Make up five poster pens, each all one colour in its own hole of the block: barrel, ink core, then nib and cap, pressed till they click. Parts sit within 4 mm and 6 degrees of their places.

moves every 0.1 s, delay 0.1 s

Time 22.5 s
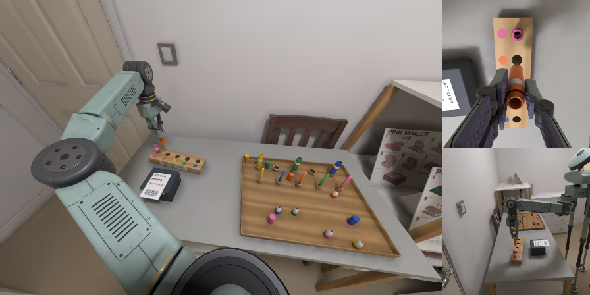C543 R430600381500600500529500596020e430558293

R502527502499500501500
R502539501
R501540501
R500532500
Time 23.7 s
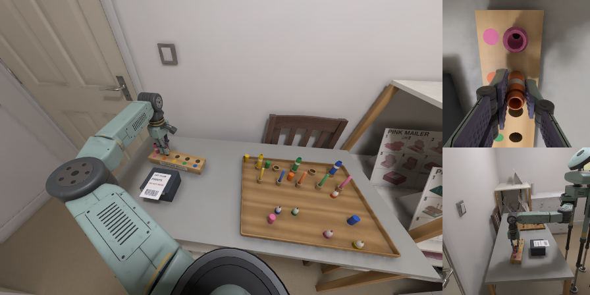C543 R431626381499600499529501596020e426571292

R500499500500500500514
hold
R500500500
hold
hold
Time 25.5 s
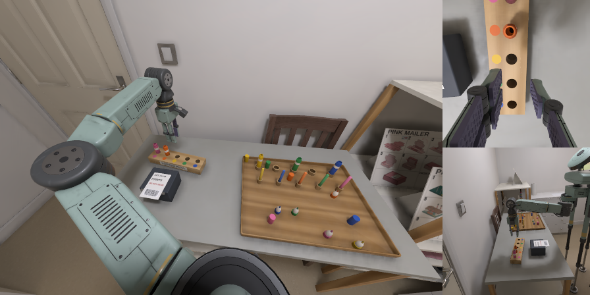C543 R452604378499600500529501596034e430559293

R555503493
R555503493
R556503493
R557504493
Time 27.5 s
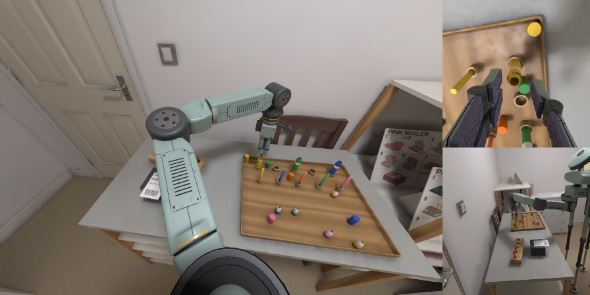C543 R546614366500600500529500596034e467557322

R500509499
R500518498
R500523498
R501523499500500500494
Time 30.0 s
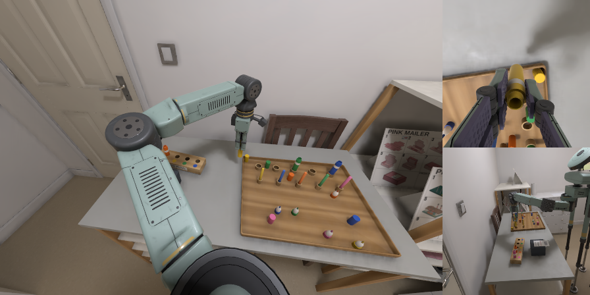C543 R516607368501600500529500596020e446556309

R449493506
R447493506
R448492506
R448492506
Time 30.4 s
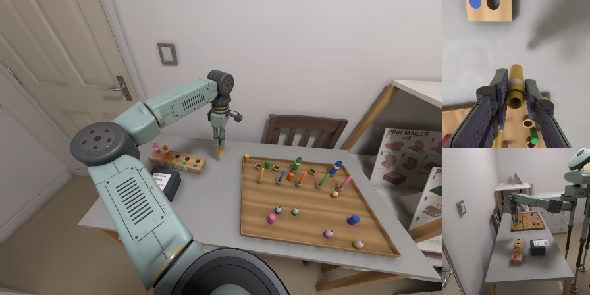C543 R493604371501600500529500596020e437556300

R447493505
R448493505
R447493506
R449493506
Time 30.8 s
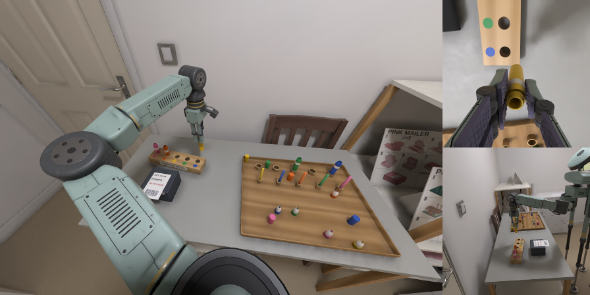C543 R471601374501600500529500596020e431557293

R447495506
R450497505
R459500504
R472503503
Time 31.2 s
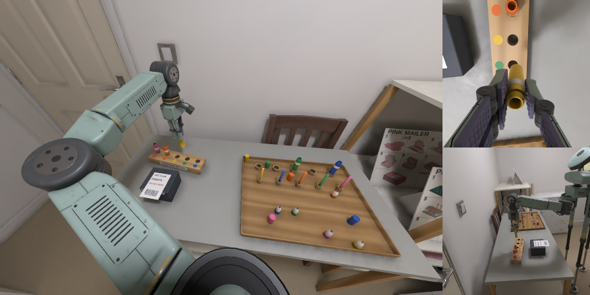C543 R449599376501600500529500596020e428557290

R486504502
hold
hold
hold
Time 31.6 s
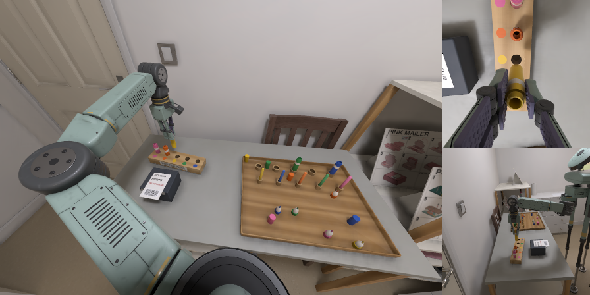C543 R444600377500600500529500596020e428558290

hold
R500513500499500500500
R500527500
R501538501499500500500
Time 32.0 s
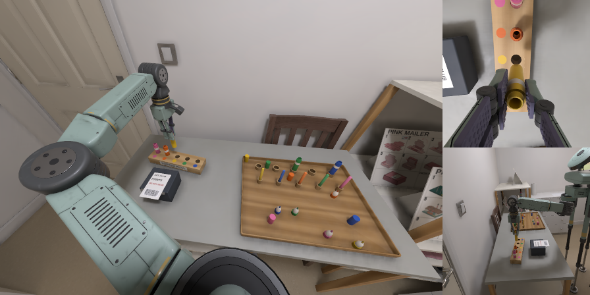C543 R444604377500600499529501596020e427561290

R500539501
R500532500
R500521499
R500518500
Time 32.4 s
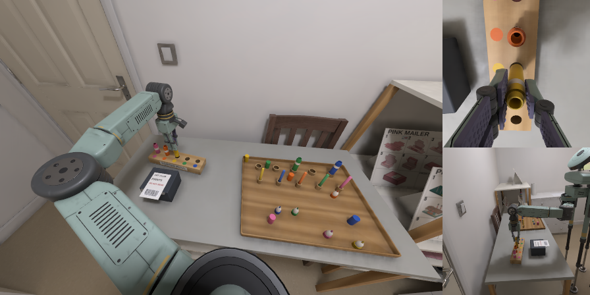C543 R444618377500600499529501596020e426567289

R501521500
R500518500
R500510500
hold
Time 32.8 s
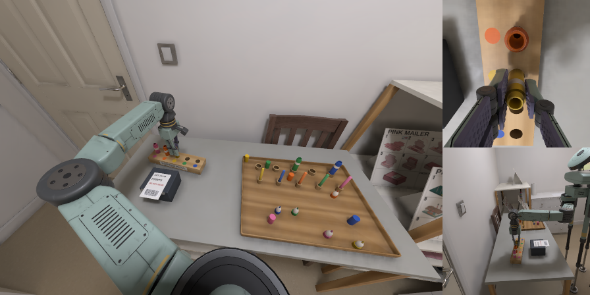C543 R444626377500600499529501596020e425570289

R500501500
hold
hold
R500500500500500500514
hold
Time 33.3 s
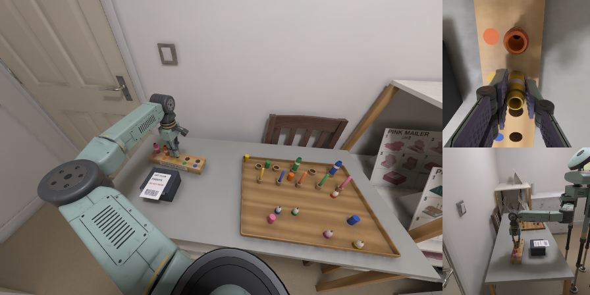C543 R444626377500600499529501596020e425571289

hold
hold
hold
hold
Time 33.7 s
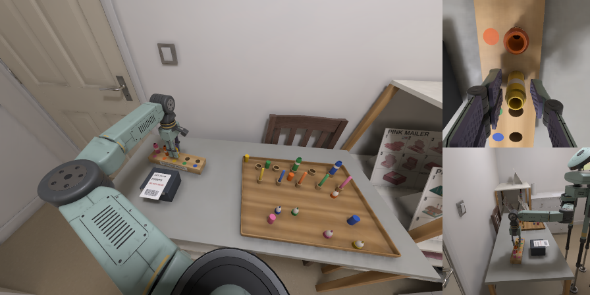C543 R444626377500600499529501596034e425571289

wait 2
R500486500
R501472500
R505460499
R512458498
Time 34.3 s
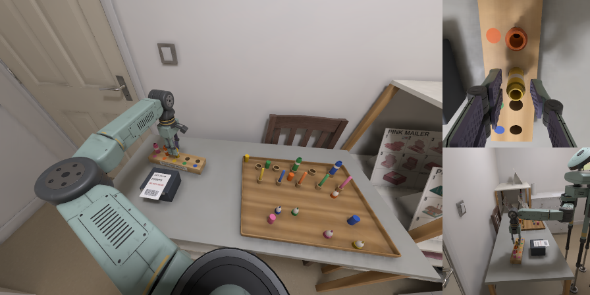C543 R444619377500600499529501596034e426565290

R528468497
R544483496
R552494495
R554498494
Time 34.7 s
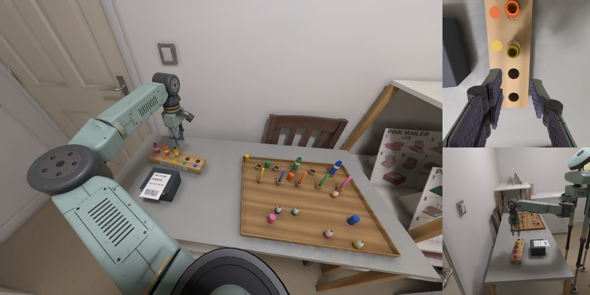C543 R458607375500600499529501596034e429560292

R555500494
R554501494
R553501494
R553501494
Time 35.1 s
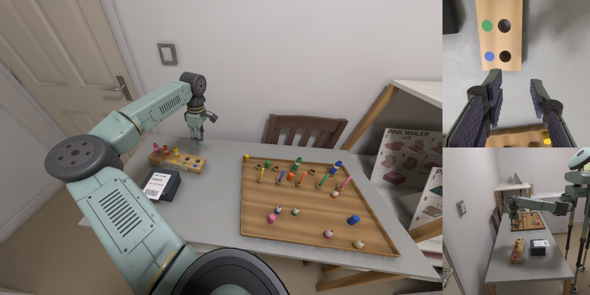C543 R481607372499600499529501596034e434558298

R553501494
R554502494
R553501495501500499500
R554501494
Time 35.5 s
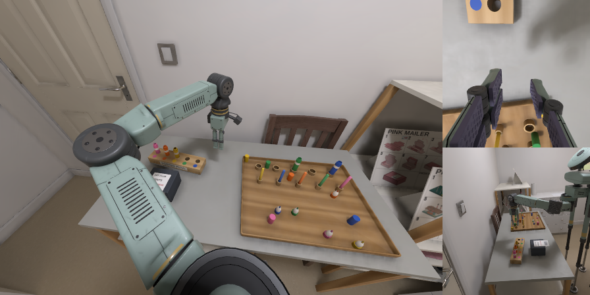C543 R504608370500600499529501596034e443557307

R553501494
R553501494
R553501495
R554501494
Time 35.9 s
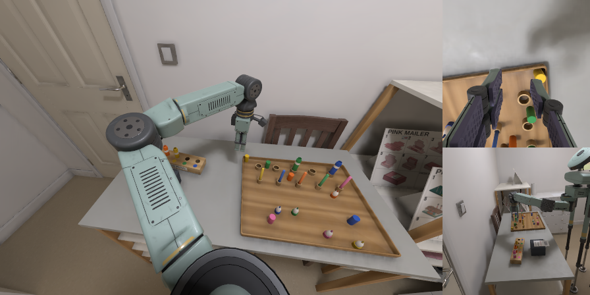C543 R527608367500600500529500596034e456555316

R553501494
R552501494
R552501494
R554502494
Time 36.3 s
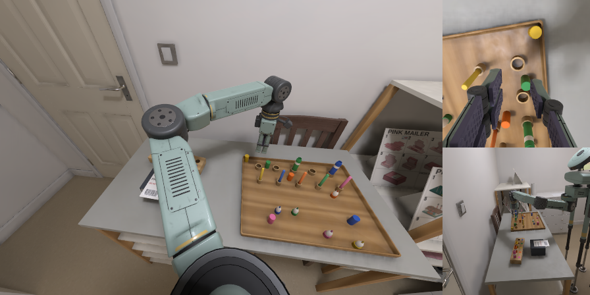C543 R550609364500600500529500596034e472555323

R554502494
R554502494
R553504494
R550507495
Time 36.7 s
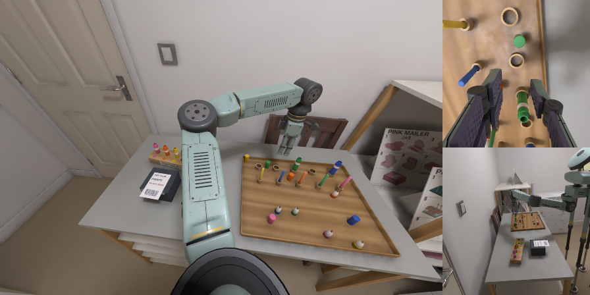C543 R573609362500600500529501596034e492555328

R540510496
R527512497
R512508499
R504503499
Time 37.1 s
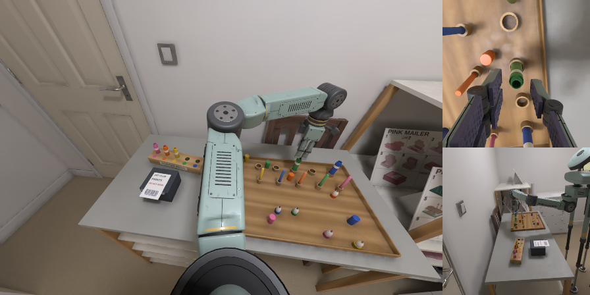C543 R588614360500600500529500596034e503558329

R500500500
hold
R499501500
R500509499
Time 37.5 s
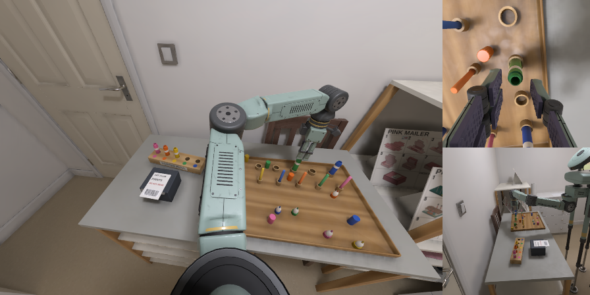C543 R588614360500600500529500596034e503558329

R500517498
R501523499
R500524500500500500494
R500521499
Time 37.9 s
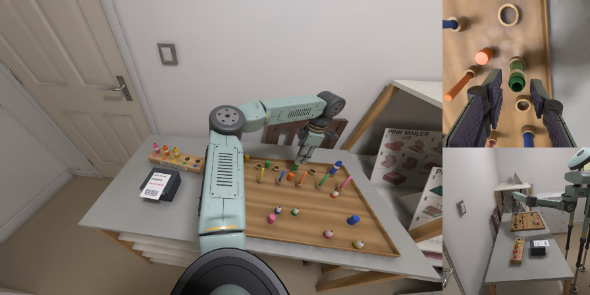C543 R588621359500600500529500596034e503562330

R500515499
R500508500
hold
hold
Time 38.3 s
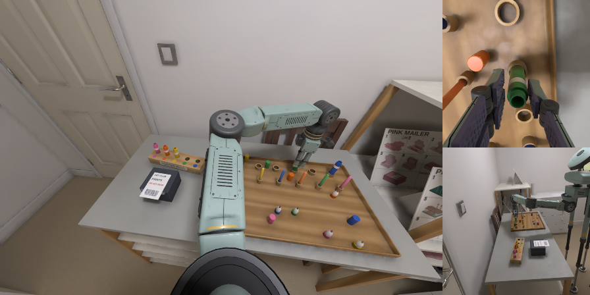C543 R588627359500600500529500596028e502564330

R500500500500500500489
hold
hold
hold
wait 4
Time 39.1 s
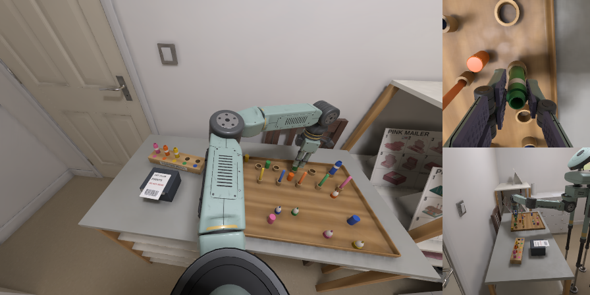C543 R588627359500600500529500596021e502564330

hold
hold
R500499500500500500495
hold
hold
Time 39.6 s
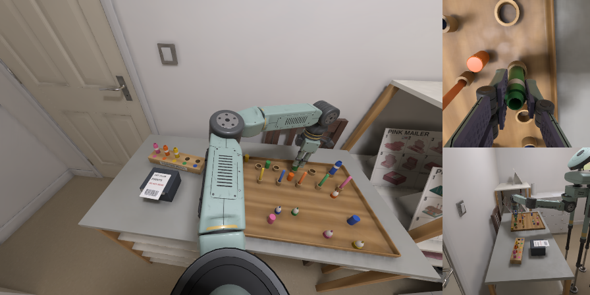C543 R588627359500600500529500596020e502564330

hold
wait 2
R500487500
R497473501
R484464502
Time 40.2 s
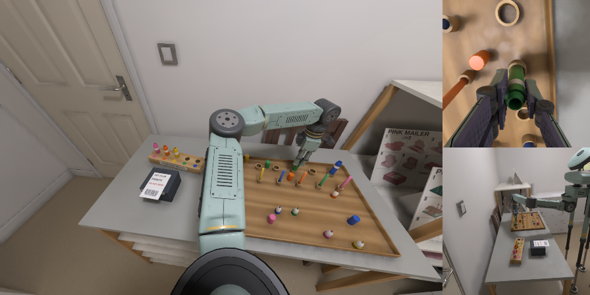C543 R588621359500600500529500596020e502561330

R469466503
R456473504
R449483504
R445490505
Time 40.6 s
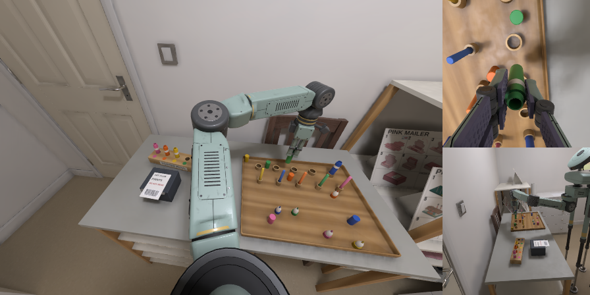C543 R571610361501600500529499596020e487555327

R445493506
R445494506
R446494505
R445494505
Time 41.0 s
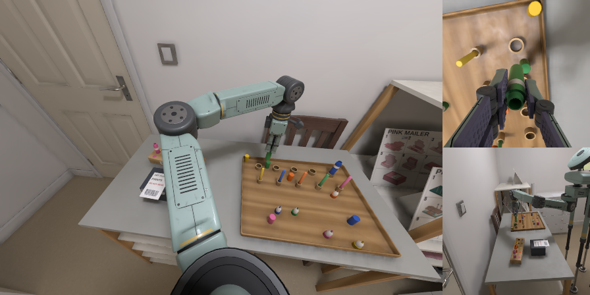C543 R548607363501600500529500596020e468554321

R444494505
R445494505
R445494506
R446494506
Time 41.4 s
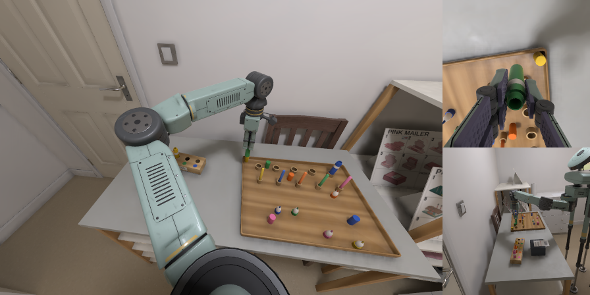C543 R524604366501600500529500596020e451554312

R445494505
R445494505
R446494506
R444494506
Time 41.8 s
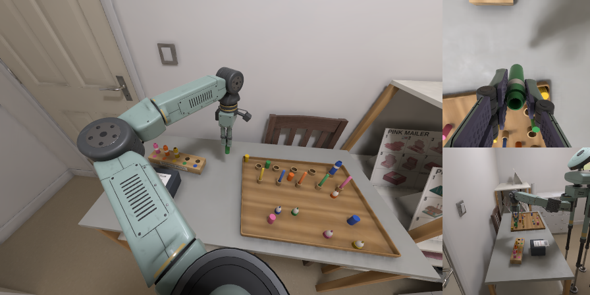C543 R500602368501600500529500596020e440555303

R446495505
R446495505
R445494505
R445495505
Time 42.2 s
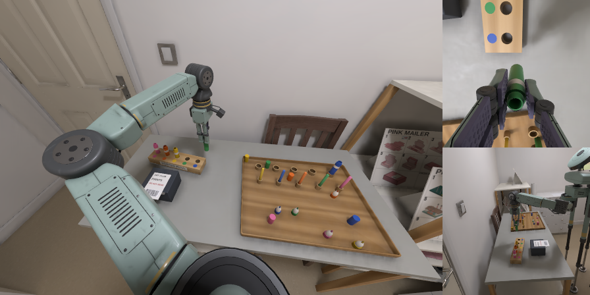C543 R477599371501600500529500596020e432556294

R447498505
R457502504
R471505503
R485504502
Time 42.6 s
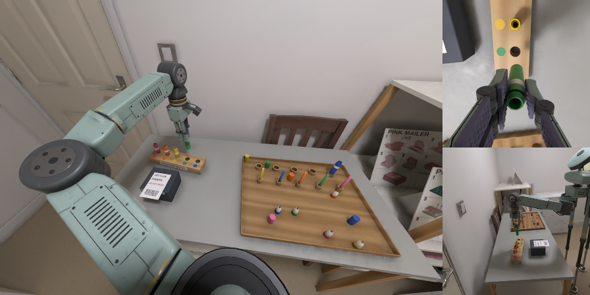C543 R458600373501600500529500596020e428558290

hold
hold
R501500500
R500502500
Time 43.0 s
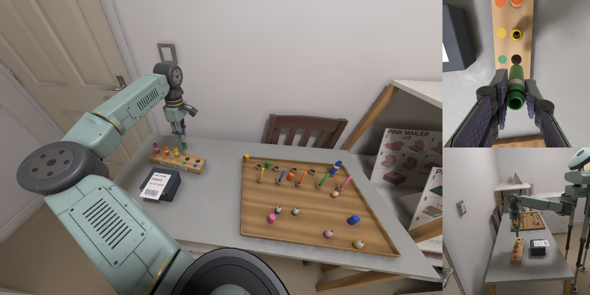C543 R457600373500600500529500596020e428558289

R500513500499500500500
R501526500
R501537501499500500500
R500540500
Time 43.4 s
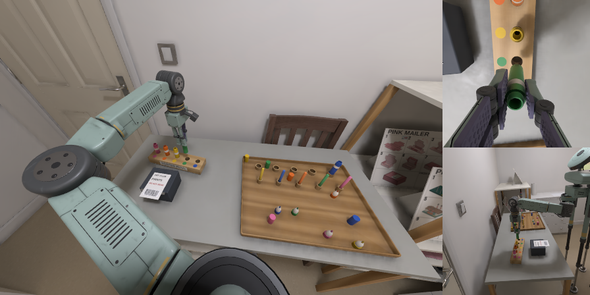C543 R457610373500600499529501596020e427562290

R500531500
R500520500
R500518500
R500522500
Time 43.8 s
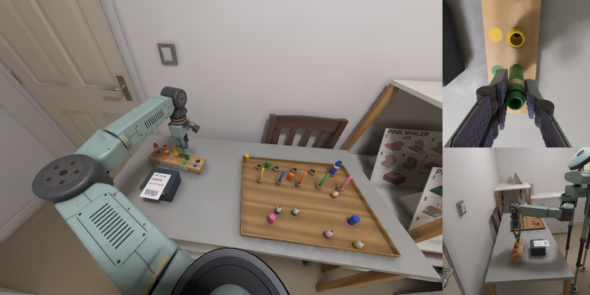C543 R457621373500600499529501596020e425568290

R500518500
R500510500
R500504500
hold
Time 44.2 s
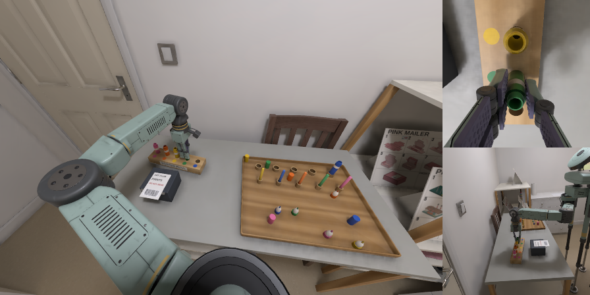C543 R457626373500600499529501596020e425570290

hold
hold
R500500500500500500514
hold
hold
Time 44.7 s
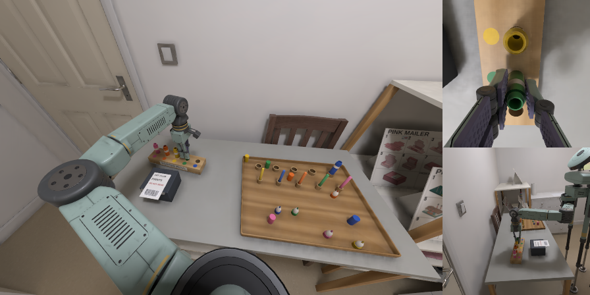C543 R457626373500600499529501596024e425570290

hold
hold
hold
hold
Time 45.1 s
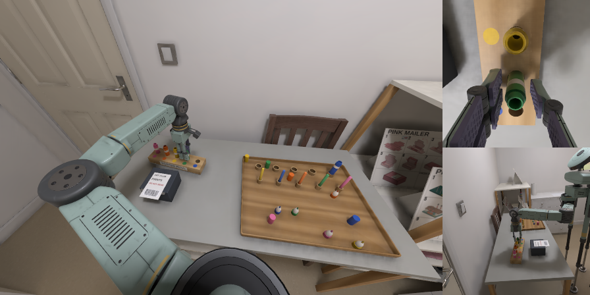C543 R457626373500600499529501596034e425570290

hold
hold
R500486500
R501471500
R507458499
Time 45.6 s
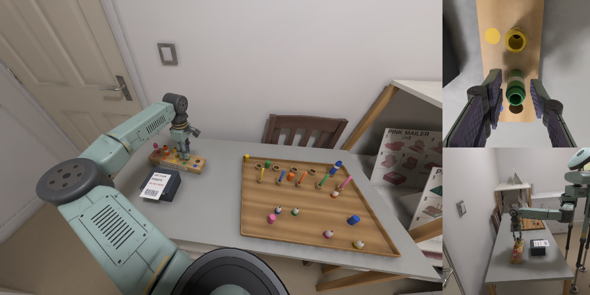C543 R457621373500600499529501596034e426567290

R516455498
R532462497
R545476496
R553487495
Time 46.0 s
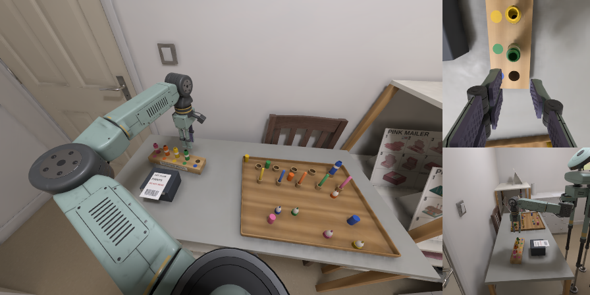C543 R470605372500600499529501596034e430559293

R555495494500500500500
R554500494
R556501494
R556502495
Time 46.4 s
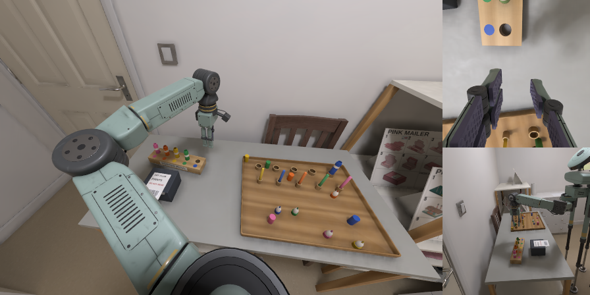C543 R493604369500600499529501596034e437557300

R556503495
R555503495501500500500
R555502494
R556502494
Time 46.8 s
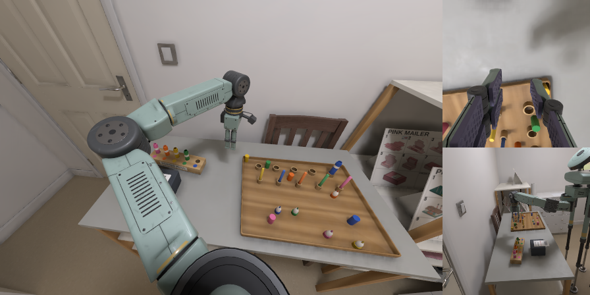C543 R517605366499600500529501596034e448555310

R556502494500500499500
R556502495
R555502495
R555502494
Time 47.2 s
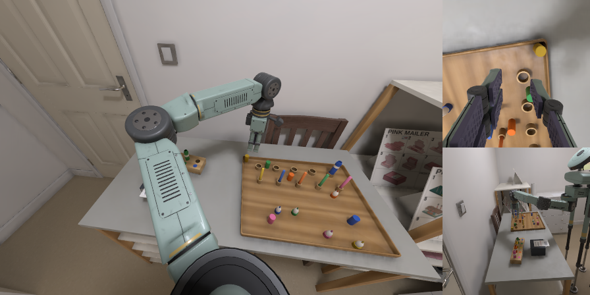C543 R540606364499600499529501596034e463554319

R556503494
R554502495
R554502495
R555502494
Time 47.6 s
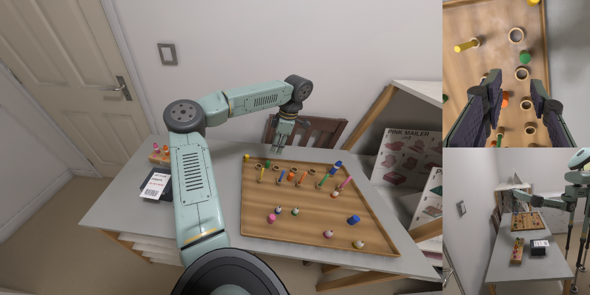C543 R565607361499600499529501596034e482554326

R554502494
R554503495
R554502495
R555502494
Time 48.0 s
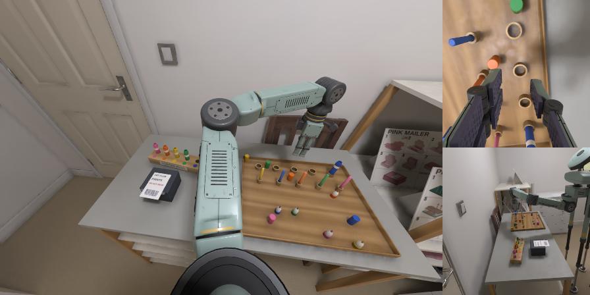C543 R588608359499600499529501596034e504555328

R556502494
R556503494
R555504495
R556506495
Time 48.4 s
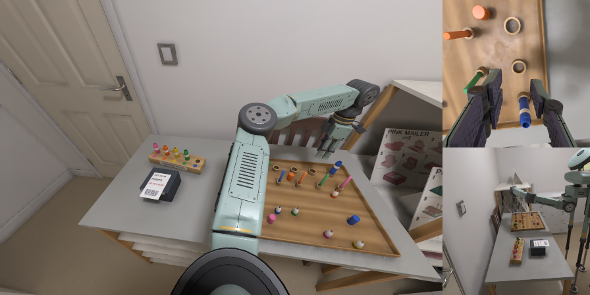C543 R612609356499600499529501596034e528558325

R553508495
R540511496
R526513498
R513509500
